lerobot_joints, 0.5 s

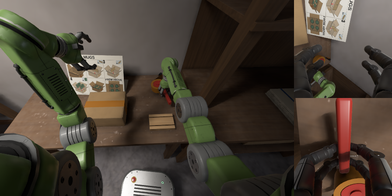R joints -12 40 43 11 35 -114 -61, 659 -83 66, 1 -4 -100, -35 94 -4, 15, tips 19 -14 145, 18 17 146, -18 16 147, -18 -15 146. L joints 22 0 85 83 130 158 -64, 533 300 439, 79 0 -62, 61 18 77, 86, tips 19 51 146, 18 -51 147, -18 -51 146, -18 51 146. Torso joints 647. Base. Head 5 52. Camera 111 8 707, 61 5 -79, 9 -100 0
{"right_j1.pos": -12.1, "right_j2.pos": 39.9, "right_j3.pos": 42.7, "right_j4.pos": 10.9, "right_j5.pos": 35.3, "right_j6.pos": -113.9, "right_j7.pos": -60.8, "right_grip.pos": 12, "right_thumb_x.pos": 18.6, "right_thumb_y.pos": -14.1, "right_thumb_z.pos": 144.9, "right_index_x.pos": 18.4, "right_index_y.pos": 16.8, "right_index_z.pos": 146.4, "right_middle_x.pos": -18.4, "right_middle_y.pos": 16.4, "right_middle_z.pos": 146.5, "right_ring_x.pos": -18.4, "right_ring_y.pos": -14.7, "right_ring_z.pos": 145.6, "left_j1.pos": 22.0, "left_j2.pos": -0.3, "left_j3.pos": 85.2, "left_j4.pos": 82.8, "left_j5.pos": 130.3, "left_j6.pos": 158.0, "left_j7.pos": -63.7, "left_grip.pos": 68, "left_thumb_x.pos": 18.7, "left_thumb_y.pos": 51.2, "left_thumb_z.pos": 146.4, "left_index_x.pos": 18.4, "left_index_y.pos": -51.1, "left_index_z.pos": 146.6, "left_middle_x.pos": -18.4, "left_middle_y.pos": -51.0, "left_middle_z.pos": 146.1, "left_ring_x.pos": -18.4, "left_ring_y.pos": 51.3, "left_ring_z.pos": 146.5, "t1.pos": 647.0, "forward.pos": 0.0, "left.pos": 0.0, "turn_left.pos": 0.0, "pan.pos": 5.0, "tilt.pos": 52.0}

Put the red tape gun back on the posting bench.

{"right_j1.pos": -12.0, "right_j2.pos": 38.9, "right_j3.pos": 37.6, "right_j4.pos": 13.3, "right_j5.pos": 32.1, "right_j6.pos": -107.3, "right_j7.pos": -64.1, "right_grip.pos": 0, "right_thumb_x.pos": 18.5, "right_thumb_y.pos": 13.0, "right_thumb_z.pos": 130.0, "right_index_x.pos": 19.4, "right_index_y.pos": -25.4, "right_index_z.pos": 120.2, "right_middle_x.pos": -17.4, "right_middle_y.pos": -26.3, "right_middle_z.pos": 116.6, "right_ring_x.pos": -17.4, "right_ring_y.pos": 25.6, "right_ring_z.pos": 119.4, "left_j1.pos": 21.9, "left_j2.pos": -0.2, "left_j3.pos": 85.1, "left_j4.pos": 82.7, "left_j5.pos": 130.4, "left_j6.pos": 158.0, "left_j7.pos": -63.7, "left_grip.pos": 68, "left_thumb_x.pos": 18.7, "left_thumb_y.pos": 51.1, "left_thumb_z.pos": 146.4, "left_index_x.pos": 18.4, "left_index_y.pos": -50.9, "left_index_z.pos": 146.6, "left_middle_x.pos": -18.4, "left_middle_y.pos": -50.7, "left_middle_z.pos": 146.1, "left_ring_x.pos": -18.4, "left_ring_y.pos": 51.6, "left_ring_z.pos": 146.4, "t1.pos": 647.1, "forward.pos": -0.1, "left.pos": 0.0, "turn_left.pos": 0.0, "pan.pos": 4.9, "tilt.pos": 52.0}
